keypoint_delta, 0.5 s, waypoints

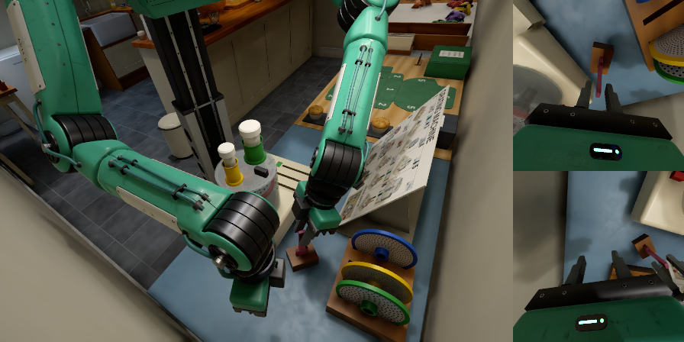R -50 457 159, 0 100 0, 17 0 98, 50. L 40 502 297, -30 95 -8, 26 0 -96, 26. Base. Camera 628, -9 69 72, 99 13 0

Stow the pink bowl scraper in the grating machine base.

R500500500500500500500500500 L500493500493500525506500474
